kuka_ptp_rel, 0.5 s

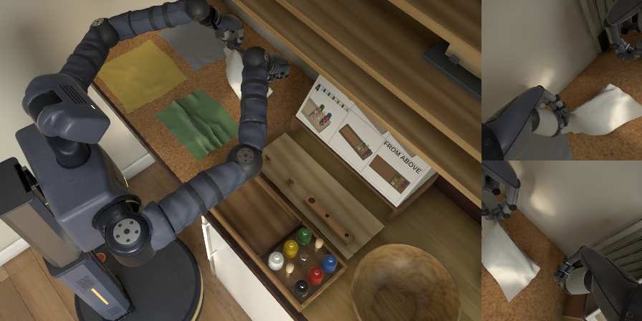R joints 91 -1 -82 54 -117 68 -139, 691 86 147, 1 1 -100, 96 29 1, 0, tips 16 43 124, 24 53 126, 6 50 125, -10 40 65, -21 39 60. L joints 78 47 -63 85 60 -75 31, 668 280 146, 1 0 -100, -100 5 -1, 0, tips 17 -42 123, 24 -57 125, 6 -56 124, -10 -43 56, -22 -42 51. Torso joints 700. Base. Camera 67 -691 1332, 27 42 -87, 84 -55 0

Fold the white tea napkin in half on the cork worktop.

R: PTP_REL {A1 1.22, A2 -0.61, A3 0.44, A4 -1.11, A5 0.98, A6 1.18, A7 -0.98}
R: GRIP(0.3)
R: SET_thumb({thumb_x 0.5, thumb_y 1.4, thumb_z -0.6})
R: SET_index({index_x -0.5, index_y -1.2, index_z -0.5})
R: SET_middle({middle_x -0.2, middle_y -1.5, middle_z -1.0})
R: SET_ring({ring_x 0.1, ring_y 1.2, ring_z -4.9})
R: SET_little({little_x 0.0, little_y 1.2, little_z -4.6})
L: PTP_REL {A1 1.26, A2 -0.31, A3 0.46, A4 -0.15, A5 0.62, A6 -1.94, A7 -0.35}
